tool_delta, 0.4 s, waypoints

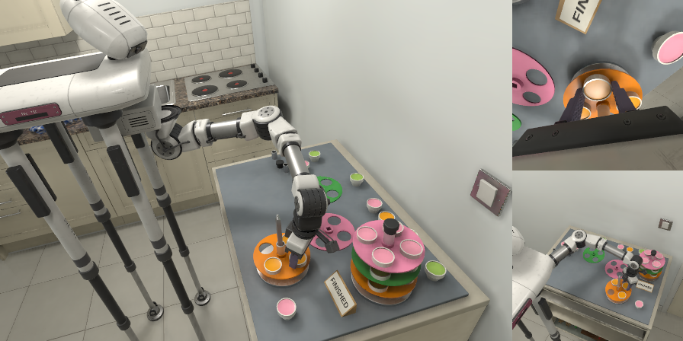R 37 727 586, -16 98 10, -52 0 -86, 49. Base. Camera 808, -7 58 81, 99 11 0

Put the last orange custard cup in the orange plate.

R500500498500500500514 B500500500
